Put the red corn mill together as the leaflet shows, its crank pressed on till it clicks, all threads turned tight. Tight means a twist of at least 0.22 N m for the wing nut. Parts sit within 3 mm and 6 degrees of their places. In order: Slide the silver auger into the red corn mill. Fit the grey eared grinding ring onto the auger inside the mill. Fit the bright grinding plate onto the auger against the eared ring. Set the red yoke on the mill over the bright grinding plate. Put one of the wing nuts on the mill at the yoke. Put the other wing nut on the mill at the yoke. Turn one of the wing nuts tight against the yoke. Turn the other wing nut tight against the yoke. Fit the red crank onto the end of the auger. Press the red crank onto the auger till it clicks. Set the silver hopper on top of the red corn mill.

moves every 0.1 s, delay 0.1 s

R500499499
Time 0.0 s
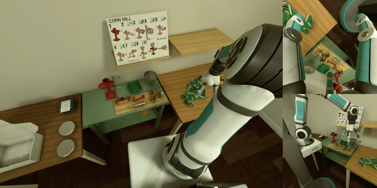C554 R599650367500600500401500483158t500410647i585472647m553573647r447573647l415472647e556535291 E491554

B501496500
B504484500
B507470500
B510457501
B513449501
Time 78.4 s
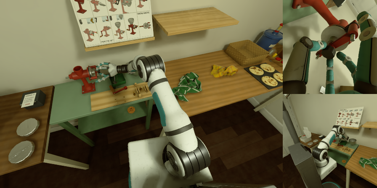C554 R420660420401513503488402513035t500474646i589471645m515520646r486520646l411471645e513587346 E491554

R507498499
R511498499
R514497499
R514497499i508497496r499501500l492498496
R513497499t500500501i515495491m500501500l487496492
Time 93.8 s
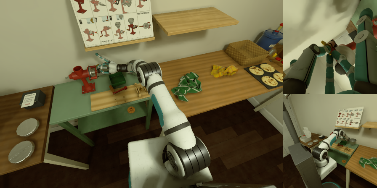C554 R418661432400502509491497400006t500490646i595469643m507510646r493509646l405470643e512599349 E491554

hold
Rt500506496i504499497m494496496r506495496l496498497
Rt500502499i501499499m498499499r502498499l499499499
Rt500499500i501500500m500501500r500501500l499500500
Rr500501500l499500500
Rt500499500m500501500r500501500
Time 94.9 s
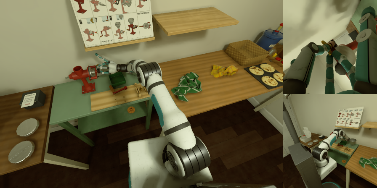C554 R418661432400502509491497400012t500486646i597469642m509511646r492511646l406470644e512599349 E491554

R516498497m500502500r501500500
R525496495500499498500m500502500
R530495492500498494500i507497495m500501501l491497494
R530493488501497490500i508497494m500499501r499500500l486495490
R529493485501495486500i513496490m500499501r499501500l488496491
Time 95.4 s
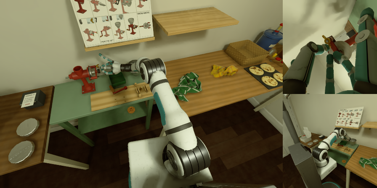C554 R427660430401506508492497400014t500485647i596469642m509513646r492512646l406470644e516593349 E491554

R527495485502494483500i509497493l488496490
R527499486502494482500i508497494l492497493
R527501486503494483500l493497494
R528503487503494483500i504499497
R529506488503495482500i505498495
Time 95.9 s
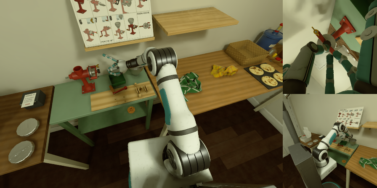C554 R442660422406535500501502400014t500485647i607465635m509512647r491512646l389464631e523576344 E491554

R529509488504495482500i505498495
R530511488504495483500
R532513488503495483500
R535515488503495482500
R537517488503495482500
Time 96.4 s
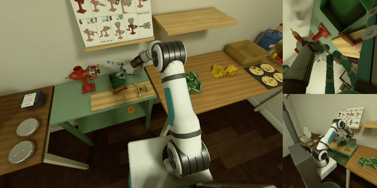C554 R459667416423564495512507401014t500485647i610464632m509512647r491512646l388463629e527567338 E491554

R538518488502495483500i504499496
R539519487502495482500
R540518486502495482500
R541517484502495483500
R538515485501496484500
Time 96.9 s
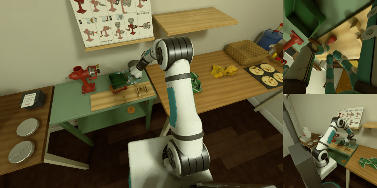C554 R480678409449586493523506403014t500485647i610464632m509512647r491512646l388463629e530562335 E491554

R534513487501497485500
R529510489502497487500
R524509490501497489500
R519508492501497490500
R514506495501498493500
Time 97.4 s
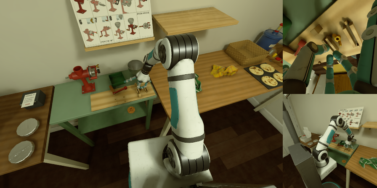C554 R499686403473596493530502405014t500485647i610464632m509512647r491512646l388463629e531558332 E491554

R508503497500499496500
hold
R501499499
hold
R501500499
R501504499
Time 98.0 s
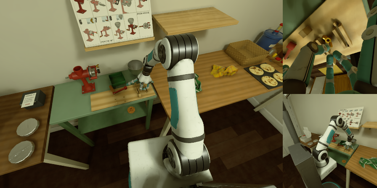C554 R503688402480598493532500405014t500485647i610464632m509512647r491512646l388463629e531558332 E491554

R501508499
R501510498
R501510498500499500500
R501509499
R501506499
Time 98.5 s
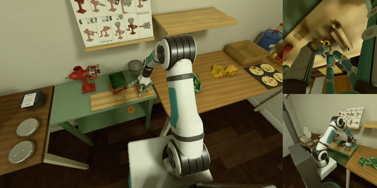C554 R503692401480598493533500406014t500485647i610464632m509512647r491512646l388463629e530560334 E491554

R503503495
R505501490
R507500487t500499500
R508500486
R508500485
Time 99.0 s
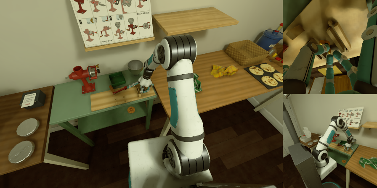C554 R504694399480598493533500406014t500485646i610464632m509512647r491512646l388463629e531559333 E491554

R508500485
R509500485
R508500486
R507500488
R506500490
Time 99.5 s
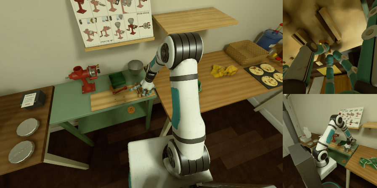C554 R508694392480598493533500406015t500484646i610464632m509512647r491512646l388463629e533556330 E491554

Rt500501501
hold
R501500499
hold
Rt500499500
hold
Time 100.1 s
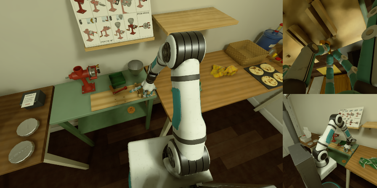C554 R509694389480598493533500406014t500486647i610464632m509512647r491512646l388463629e533554329 E491554

hold
Rt500498500
hold
R501498499
R501496499501500500500
R501495499504500501500
R501494499508501502500
R501496498509501502500t500501500
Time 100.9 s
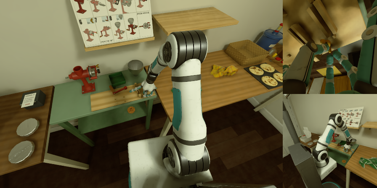C554 R509693389479598497533504406015t500484646i610464632m509512647r491512646l388463629e534553327 E491554

R501498498509501502500
R501501498509500503500
R501501498510500503500
R501501498509501502500
R500500499509501502500
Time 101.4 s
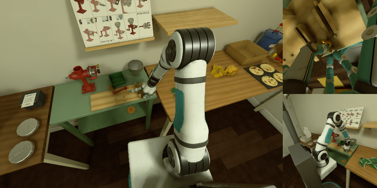C554 R509693389475596515531522408014t500485646i610464632m509512647r491512646l388463629e535549323 E491554

R500501499509500503500
R501502498509500502500
R501502498508501502500
R500502499507501502500
R501502499506500502500
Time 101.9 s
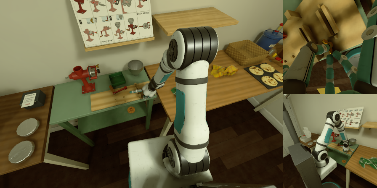C554 R509694389472591530529538412014t500485646i610464632m509512647r491512646l388463629e535548321 E491554

R501502499504500501500
R501502500
R501502499
Rm500501500
hold
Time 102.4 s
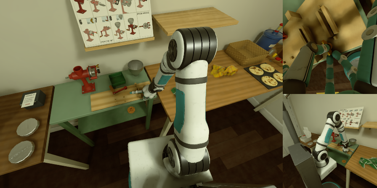C554 R509695389471589534528542414013t500485646i610464632m508511646r491512646l388463629e535548322 E491554

Rm501502501
Rm501503501
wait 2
R500500500
Rm502503502
hold
Rm502504502
hold
Rt500503500i503499497m500500501r501498500
R501498500t500504500m498498501r502497500
Rt500505500
Rt500505500m498497500r503496500
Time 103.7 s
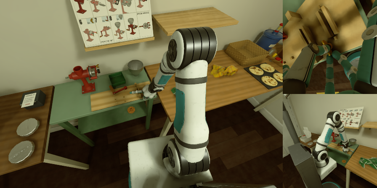C554 R509695389471589534528542414010t500488647i610464631m508511647r492511646l388463629e535549322 E491554

Rt500501500m500499500r500499500
Rt500504497i501500499m498497497r503497497
R501495498t500508494i498501501m495494495r505494495l504501503
R502486497t500511493i495502504m494492494r506492494l507503506
R500477497500501502500t500510494i494502505r505493495
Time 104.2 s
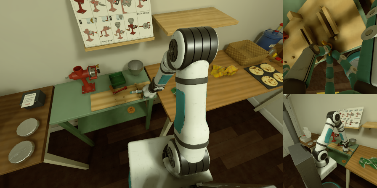C554 R509693389471589534528542414007t500489646i608465634m507509646r493510646l390464631e535548321 E491554

R494472499498502506500i496501503l506502505
R487474501496503511500i498501502l506502505
R480479504494504514500i499500501l506502504
R474483506493504515500l506502504
R471485507493504516500i499500500l506502504
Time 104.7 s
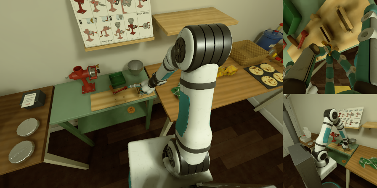C554 R501681390457585530516540410006t500490646i601467640m507509646r493509646l399467639e537543314 E491554

R469486507492504516500l507502504
R468485507492504516500
R467485507492503516500
R465486507492503516500m494494496r506494496l504501502
R464486508492503516500
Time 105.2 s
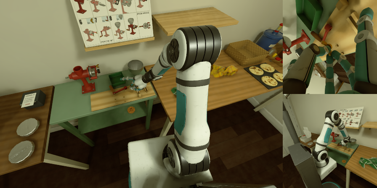C554 R482673394436573521499527404006t500490646i595469643m507509646r493509646l407470643e535546318 E491554

R463487508491503515500
R463487508491503515500m494493495l502501501
R463488509491503515500
R465489509490503515500
R468491508490503515500
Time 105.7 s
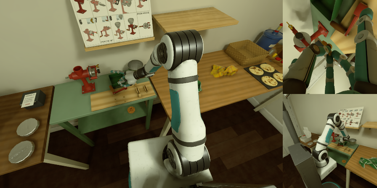C554 R461666399418556514489508401006t500490646i595469643m507509646r493509646l410471645e530552325 E491554

R470493507490503515500
R473494507490503515500
R475494506490504514500
R477495505490504514500
R479496504490504514500
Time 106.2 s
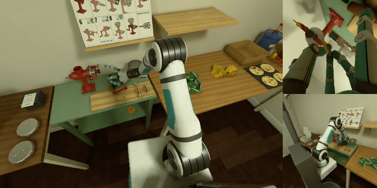C554 R444662403407535510483484403006t500490646i595469643m507509646r493509646l410471645e524561333 E491554

R481497503490504514500
R484497501491504513500
R487498500492504511500
R489498499493504509500
R491498499494503508500
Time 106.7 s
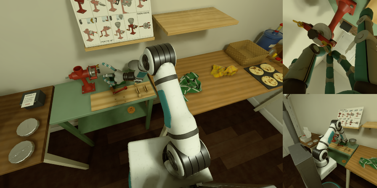C554 R434661404402515513483463409006t500490646i595469643m507509646r493509646l410471645e518570338 E491554

R494498499495502507500
R496498499496502505500
R497499499498501503500
R499499499499501502500
hold
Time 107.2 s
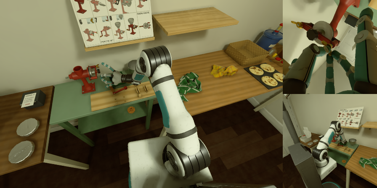C554 R431660404401506516483455412006t500490646i595469643m507509646r493509646l410471645e515573339 E491554

Rt500509495m493494495r507494495l501500500
hold
hold
R499497498501498498500
R497495498502497496500
R497495498501498496500
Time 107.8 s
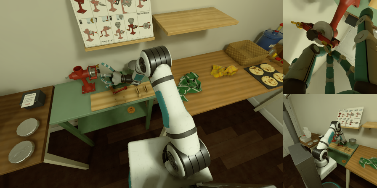C554 R430660404401507515484455412006t500490646i595469643m507510646r493510646l411471645e515573339 E491554

R499498498500499498500
R499499499
R499499499
R499499498
R499499498
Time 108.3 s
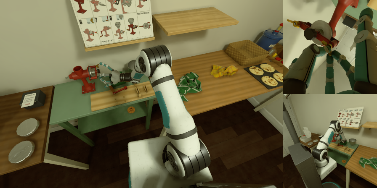C554 R429659404401510513484456412006t500490646i595469643m507510646r493510646l411471645e515572338 E491554

R498499498
R497499498
R497498498
R498498498
R499499498
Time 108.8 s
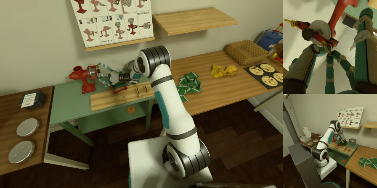C554 R427659403401510513484456412006t500490646i595469643m507510646r493510646l411471645e514572338 E491554

hold
hold
Rt500504498i502499499m496497498r503497498
Rt500499500i501500500m500499500r500499500
Rm500501500r500501500
Rt500499500m500501500r500501500
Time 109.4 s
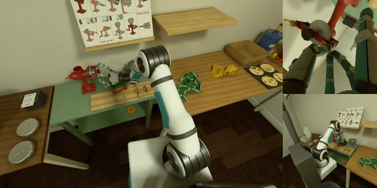C554 R426659403401510513484456412008t500489646i595469643m507510647r493510646l411471645e514572338 E491554

Rm500501499r500501499
Rt500498500i502499499m501501500r499501500l498500499
Rt500497500i504498497m501502500r499502500l496499498
Rm501501500r499501500
R503498499t500498500i503499498
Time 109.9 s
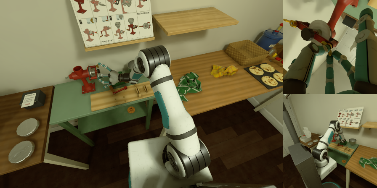C554 R426659403401510513484456412012t500487646i595469643m508512646r492512646l410471644e514572338 E491554

R507498499i501500500
R510498498i505499497l493498496
R511497498i509497493l489496493
R511497498i510497493l487496492
R511497498i506498495l489496492
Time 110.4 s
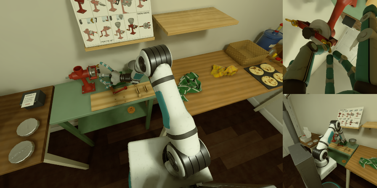C554 R429659402401510513484456412014t500485646i601467639m509512646r491512646l403468640e515571338 E491554

R509498498i504499496l491497493
Ri507498494l493498494
hold
Rl497499497
hold
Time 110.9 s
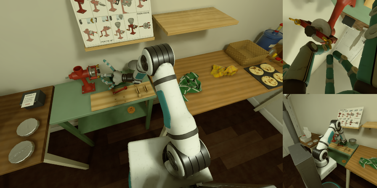C554 R433659402401510513484456412014t500485646i611464631m509512646r491512646l389464631e517570338 E491554

Rt500502500i496501503m500501501r500501501l503501503
Rt500511499i481507515m500501502r499503504l516507513
Rt500526494i447520526m503505507r500503505l554522527
Rt500534487i426528523m504506507r496509508l574530524
Rt500529486i431526513m504507506r499504504l570528513
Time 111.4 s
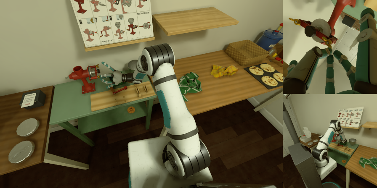C554 R432659402401510513484456412010t500501644i584474649m511516651r490516651l415475649e517570338 E491554

Rm502503503r501502502
Ri478508498m500501501r500502501
Rt500501499i490503498m499498499r500501500l509503498
Rt500493505i487503491m497495492r501497494l513502491
Rt500489508i494499476m499497475r500496478l507497476
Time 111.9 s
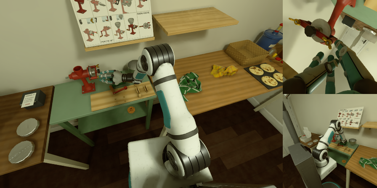C554 R432659402401510513484456412031t500524632i526496655m513519655r489521655l474498655e517570338 E491554

Rt500480513i501496460m501500460r498499460l503495461
Ri508494464m505507462r494505460l492493462
Rt500485510m503509474r496508472
Rt500492504m501504488r499504487
Rt500495502i504499497m502503497r498503497l496498497
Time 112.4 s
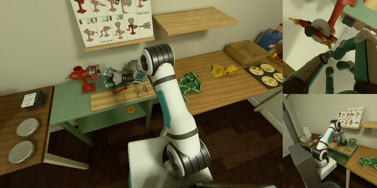C554 R432659402401510513484456412019t500504645i523492612m514520610r485520610l477493610e517570338 E491554

Ri502499496
R501498500502499500500
R501498501504499498500i501500498m501501500
R500498503506498496500
R499497505508497495500
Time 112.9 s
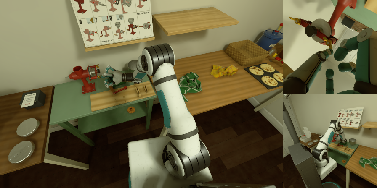C554 R432659402401512512484460410019t500500646i525492608m516521608r484521608l475492608e517570338 E491554

R498497507510497493500
R497496507512496492500
R497496507514495491500
R498496507514495491500
R498496506513495492500
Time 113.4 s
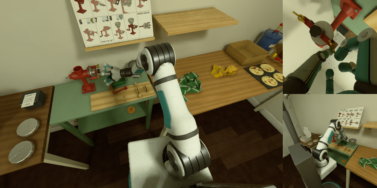C554 R430658407403524508487483402020t500500646i526492608m516522608r484521608l475491608e517568337 E491554

R498497505512495492500
R498498504511496493500
R497498502509497495500
R493497500506498496500
R489498497503500498500
